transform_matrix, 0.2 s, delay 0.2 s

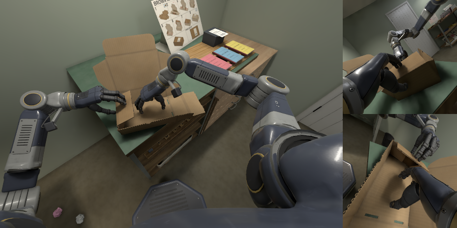R 464 -23 847, 0 1 -100, 6 100 1, 84, tips 15 -2 124, 24 95 125, 6 99 125, -10 40 66, -21 39 59. L 469 112 895, 2 -66 -75, -3 75 -66, 57, tips 15 -11 124, 24 -83 125, 6 -84 126, -10 -40 66, -21 -39 60. Base. Head -14 54. Camera 104 -18 1298, 56 -14 -81, -25 -97 0
right matrix: -0.998 0.065 0.002 0.464 0.065 0.998 0.006 -0.023 -0.001 0.006 -1.000 0.847; gripper: 0.084; thumb: 0.015 -0.002 0.124; index: 0.024 0.095 0.125; middle: 0.006 0.099 0.125; ring: -0.010 0.040 0.066; little: -0.021 0.039 0.059
left matrix: -0.999 -0.035 0.024 0.469 -0.042 0.751 -0.658 0.112 0.005 -0.659 -0.752 0.895; gripper: 0.057; thumb: 0.015 -0.011 0.124; index: 0.024 -0.083 0.125; middle: 0.006 -0.084 0.126; ring: -0.010 -0.040 0.066; little: -0.021 -0.039 0.060
base: 0.000 0.000 0.000
head: -0.251 0.950

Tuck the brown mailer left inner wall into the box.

right matrix: -0.964 0.260 -0.053 0.449 0.253 0.962 0.104 -0.022 0.078 0.087 -0.993 0.897; gripper: 0.065; thumb: 0.015 0.008 0.125; index: 0.024 0.087 0.126; middle: 0.006 0.087 0.125
left matrix: -0.999 -0.034 0.024 0.469 -0.042 0.753 -0.657 0.112 0.005 -0.657 -0.753 0.895; gripper: 0.056; index: 0.024 -0.082 0.125; middle: 0.006 -0.082 0.126; little: -0.020 -0.039 0.060
head: -0.248 0.949
